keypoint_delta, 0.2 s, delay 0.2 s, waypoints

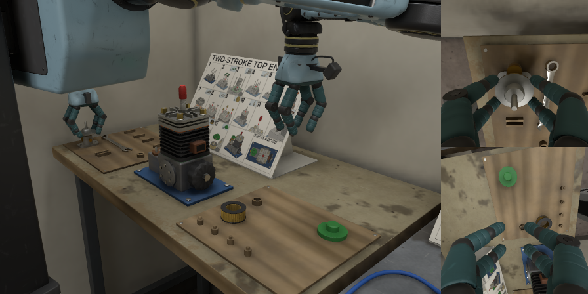R 143 217 723, -1 100 0, -84 0 -54, 26, tips 19 -20 130, 19 21 131, -19 21 131, -19 -21 131. L -409 363 1148, 0 100 0, 78 0 63, 42, tips 19 29 131, 19 -30 131, -19 -29 131, -19 28 132. Base. Camera 412, 0 34 94, 100 0 0

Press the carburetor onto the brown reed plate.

R500500500504500502496500497t500500500i500500500m500500500r500501500 L500500500485500488514500512t500483495i500525492m500523492r500477491 B500500499
